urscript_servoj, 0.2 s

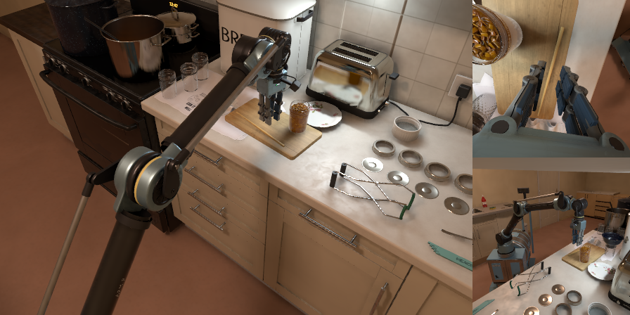R joints -52 43 78 0 89 -75, 801 686 106, 0 1 -100, -81 -59 0, 26. Camera 621 -323 858, 5 73 -68, 100 -8 -2
servoj([-0.9028, 0.7502, 1.3559, -0.0026, 1.5593, -1.3023])
rq_move(200)

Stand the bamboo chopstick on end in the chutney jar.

servoj([-0.9141, 0.7326, 1.4589, -0.0081, 1.5657, -1.2736])
